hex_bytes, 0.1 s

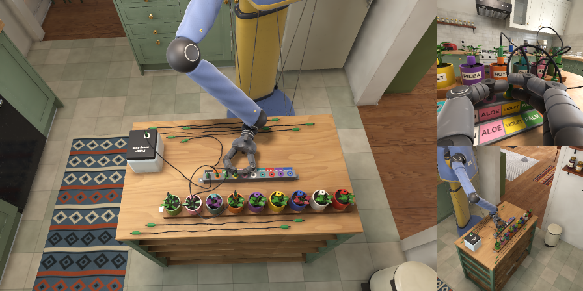R 23 1123 512, -31 2 -95, -95 0 31, 0, tips 0 -14 161, 15 4 161, -15 13 162. Base. Camera 2071, -4 87 50, 100 4 0

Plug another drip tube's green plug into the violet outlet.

7F780080B800800800FFF8007538598008BA84080089A840800800800
